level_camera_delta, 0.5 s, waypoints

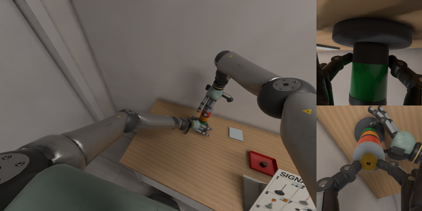R 316 546 498, 0 100 1, -72 1 -70, 22, tips 0 -21 144, 23 89 140, 0 19 146, -23 80 144. L 316 736 494, 73 55 39, -47 0 88, 51, tips 0 37 145, 23 -90 140, 0 -32 146, -23 -78 145. Base. Camera 779, 0 74 67, 100 0 0

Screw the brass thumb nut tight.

R503500498500632502486t500518493i500500500m500473488r500497501 L500500500500500500485t500480495i500500500m500531488r500499500 B500500500
